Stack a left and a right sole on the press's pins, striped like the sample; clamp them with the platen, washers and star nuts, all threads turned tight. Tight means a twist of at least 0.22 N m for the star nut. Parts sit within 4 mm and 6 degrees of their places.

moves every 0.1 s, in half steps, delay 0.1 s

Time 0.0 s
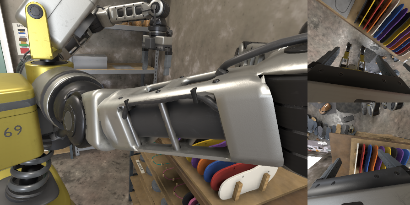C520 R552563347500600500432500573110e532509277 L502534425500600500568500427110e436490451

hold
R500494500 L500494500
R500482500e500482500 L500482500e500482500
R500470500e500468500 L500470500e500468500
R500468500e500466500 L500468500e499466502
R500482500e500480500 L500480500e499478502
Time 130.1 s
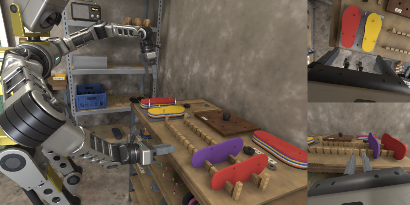C520 R525596386592504538538479410020e446540326 L498553495519598508538500408110e425498526

R559510442532502511500
R564510465527500509500
R564508487517500506500e532508527
R559504507508500502500
R553500515
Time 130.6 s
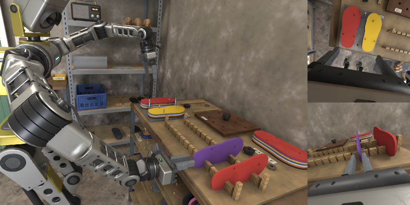C520 R542598379592502539539499408020e451542330 L498553495519598508538500408110e425498526

R536502513
R521502508
R509500504
hold
hold
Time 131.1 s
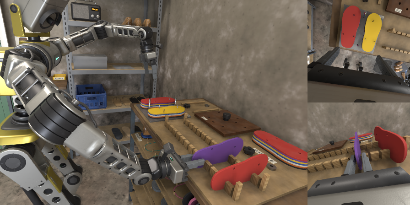C520 R547598381592502538538500408020e455544334 L498553495519598508538500408110e425498526

hold
R500500500502500501480
hold
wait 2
R500494500
R500486500
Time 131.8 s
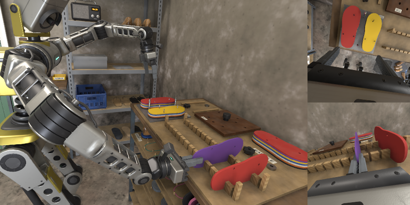C520 R547598381592502538538500408003e454544334 L498553495519598508538500408110e425498526

R500466500
R500442500498500499500
R496422507495500497500
R492414516488500497500
R485426535481500493500
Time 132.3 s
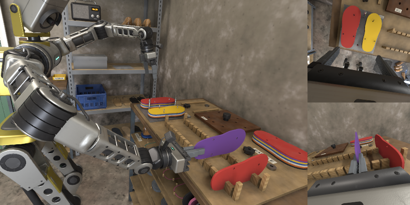C520 R547584382592503538538497408003e449537327 L498553495519598508538500408110e425498526

R479448557474500489500e501480498
R473472574469502487500e520486514
R468488584464502487500
R463500589464502487500
R464502592464500487500
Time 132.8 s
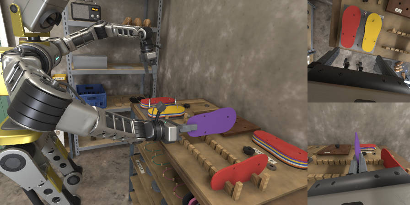C520 R540574399593504536535469412003e453534331 L498553495519598508538500408110e425498526

R465502590464500487500
R465500590464500487500e551500560
R463502589466502488500
R465500590466502488500
R464500592464500487500
